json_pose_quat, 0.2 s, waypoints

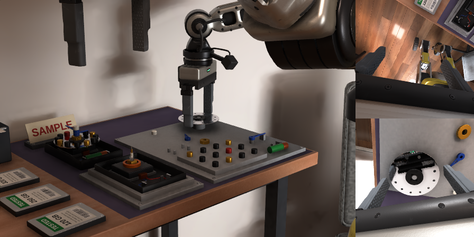R 514 -269 889, 0 0 -100, -18 98 0, 108. L 298 271 1142, 0 0 -100, 0 -100 0, 110. Base. Camera -190 824 1266, 55 -79 -28, -82 -57 -1
{"right": {"position": [0.514, -0.269, 0.889], "rotation": [0.001, 0.091, -0.996, -0.001], "gripper": 0.108}, "left": {"position": [0.298, 0.271, 1.142], "rotation": [0.001, 1.000, -0.001, 0.000], "gripper": 0.110}, "base": [0.000, 0.000, 0.000]}

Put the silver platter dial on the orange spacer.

{"right": {"gripper": 0.091}}
